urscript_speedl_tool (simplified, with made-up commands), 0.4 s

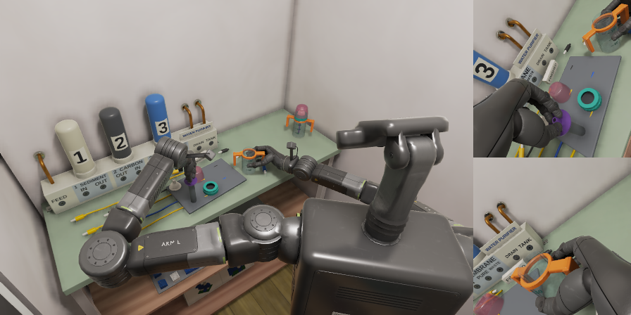R 41 786 912, -95 30 -1, -1 0 100, 51, tips 15 12 124, 21 77 125, 4 78 126, -12 76 121, -28 73 109. L -165 716 742, 0 100 1, -2 1 -100, 4, tips 15 -37 124, 24 -56 126, 6 -57 125, -10 -40 63, -21 -40 57. Base. Camera 1703, -1 65 76, 100 1 0

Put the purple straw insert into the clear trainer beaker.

right: speedl(in_tool([0.000, 0.000, 0.000, 0.00, 0.00, 0.00]), a=5)
right: rq_move(161)
right: set_thumb([0.000, 0.000, 0.000])
right: set_index([0.000, 0.000, 0.000])
right: set_middle([0.000, 0.000, 0.000])
right: set_ring([0.000, 0.000, 0.000])
right: set_little([0.000, 0.000, 0.000])
left: speedl(in_tool([-0.001, -0.001, -0.140, -0.02, -0.02, 0.00]), a=5)
left: rq_move(255)
left: set_thumb([0.000, 0.000, 0.000])
left: set_index([0.000, 0.000, 0.000])
left: set_middle([0.000, 0.000, 0.000])
left: set_ring([0.000, -0.003, -0.008])
left: set_little([-0.002, -0.004, -0.005])
set_base([0.000, 0.000, 0.000])
